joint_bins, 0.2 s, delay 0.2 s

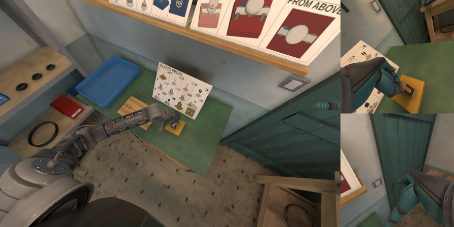R joints 113 61 -84 121 -115 98 -56, 539 -258 612, 49 29 -82, 50 -87 0, 96, tips 15 -12 123, 21 106 124, 4 106 125, -13 107 122. L joints 11 40 -34 113 36 -60 4, 466 151 144, 0 0 -100, -79 61 0, 4, tips 15 -33 124, 16 -59 125, 6 -45 63, -11 -43 56. Torso joints 522. Base. Head 31 64. Camera 213 32 845, 38 22 -90, 51 -86 0

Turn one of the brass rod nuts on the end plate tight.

128 128 128 128 128 128 128 255 128 128 128 128 128 128 128 128 128 128 128 128 128 128 127 127 129 129 126 0 128 123 127 129 133 127 128 128 133 128 129 133 128 128 128 128 128 128
